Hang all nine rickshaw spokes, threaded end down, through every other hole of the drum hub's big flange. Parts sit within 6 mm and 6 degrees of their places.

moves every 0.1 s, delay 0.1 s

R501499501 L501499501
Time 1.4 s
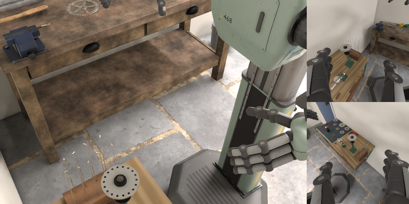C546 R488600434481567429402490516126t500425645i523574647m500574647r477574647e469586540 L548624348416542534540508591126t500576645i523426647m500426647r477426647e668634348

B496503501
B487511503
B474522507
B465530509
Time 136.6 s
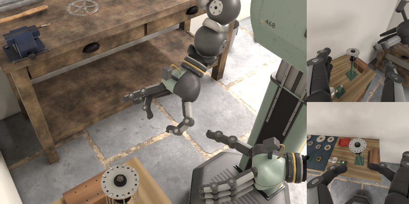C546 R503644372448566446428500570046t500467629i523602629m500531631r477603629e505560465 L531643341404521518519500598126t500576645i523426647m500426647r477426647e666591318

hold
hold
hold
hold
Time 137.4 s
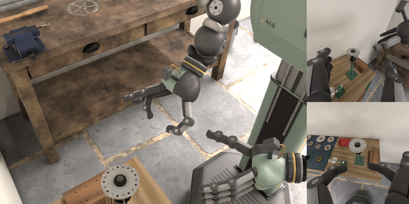C546 R503644372448566446428500570046t500467629i523602629m500531631r477603629e505560465 L531643341404521518519500598126t500576645i523426647m500426647r477426647e666591318

hold
hold
hold
hold
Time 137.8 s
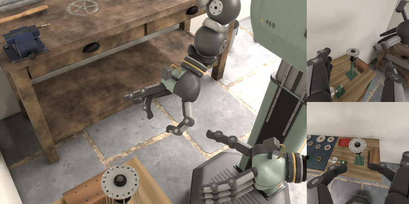C546 R503644372448566446428500570046t500467629i523602629m500531631r477603629e505560465 L531643341404521518519500598126t500576645i523426647m500426647r477426647e666591318

hold
hold
hold
hold
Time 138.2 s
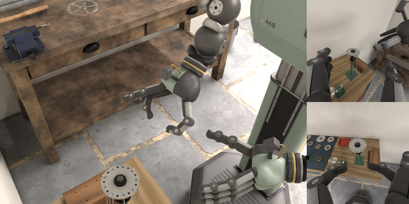C546 R503644372448566446428500570046t500467629i523602629m500531631r477603629e505560465 L531643341404521518519500598126t500576645i523426647m500426647r477426647e666591318

hold
hold
hold
hold
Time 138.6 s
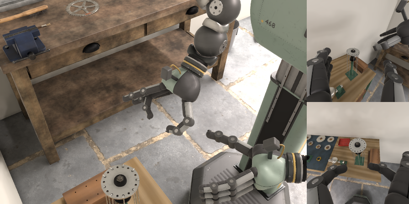C546 R503644372448566446428500570046t500467629i523602629m500531631r477603629e505560465 L531643341404521518519500598126t500576645i523426647m500426647r477426647e666591318

hold
hold
hold
hold
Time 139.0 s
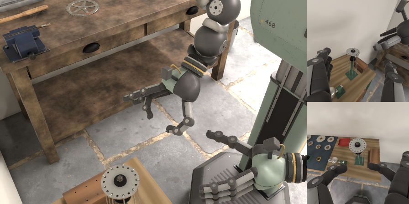C546 R503644372448566446428500570046t500467629i523602629m500531631r477603629e505560465 L531643341404521518519500598126t500576645i523426647m500426647r477426647e666591318

hold
hold
hold
hold
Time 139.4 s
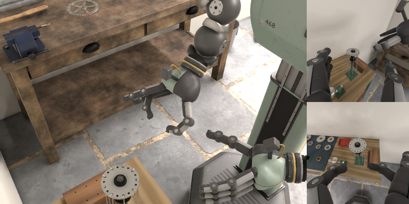C546 R503644372448566446428500570046t500467629i523602629m500531631r477603629e505560465 L531643341404521518519500598126t500576645i523426647m500426647r477426647e666591318

hold
hold
hold
hold
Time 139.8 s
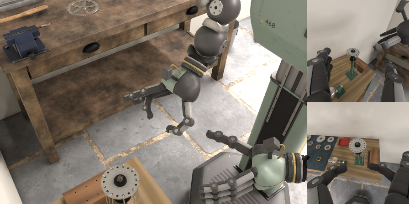C546 R503644372448566446428500570046t500467629i523602629m500531631r477603629e505560465 L531643341404521518519500598126t500576645i523426647m500426647r477426647e666591318

hold
hold
hold
hold
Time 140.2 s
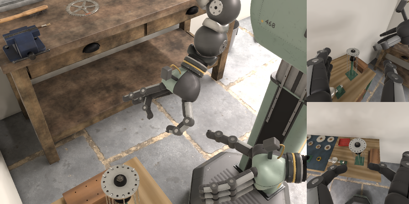C546 R503644372448566446428500570046t500467629i523602629m500531631r477603629e505560465 L531643341404521518519500598126t500576645i523426647m500426647r477426647e666591318

hold
hold
hold
hold
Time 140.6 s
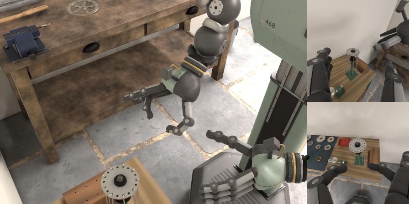C546 R503644372448566446428500570046t500467629i523602629m500531631r477603629e505560465 L531643341404521518519500598126t500576645i523426647m500426647r477426647e666591318

hold
hold
hold
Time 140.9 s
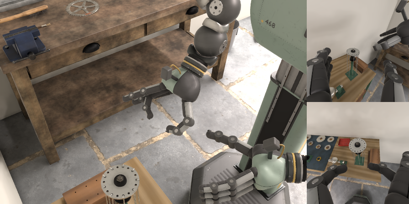C546 R503644372448566446428500570046t500467629i523602629m500531631r477603629e505560465 L531643341404521518519500598126t500576645i523426647m500426647r477426647e666591318

hold
hold
hold
hold
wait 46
done
